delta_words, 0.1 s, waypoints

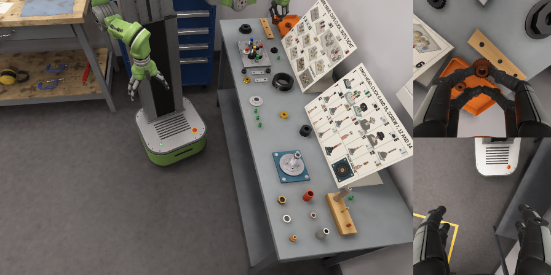R -219 795 757, 0 100 1, 89 0 45, 126, tips 18 -74 147, 18 74 147, -18 74 147, -18 -74 147. L 435 867 1417, 8 100 2, -73 4 69, 22, tips 19 18 147, 18 -21 147, -18 -5 142, -18 6 142. Base. Camera 1761, 2 83 55, 100 -2 0

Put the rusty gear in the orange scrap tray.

R right 0 cw 1i500500500m500500500 L right 40 tipaway 3 cw 19 tipright 1 close 14t500483493i500526488m500510495r500489494 B500500500
